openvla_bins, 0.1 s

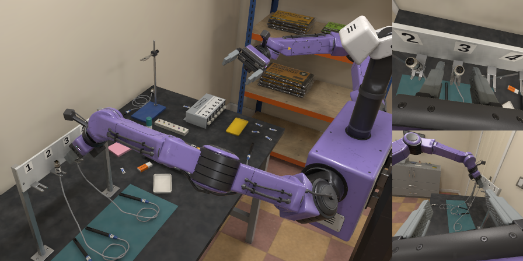R 138 -200 1311, -64 49 -59, -72 -65 24, 94. L -355 67 1166, -59 41 70, 50 -50 71, 46. Camera 1076, 4 -81 -59

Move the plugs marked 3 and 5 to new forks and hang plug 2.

128 128 128 128 128 128 255 135 128 123 128 128 128 126
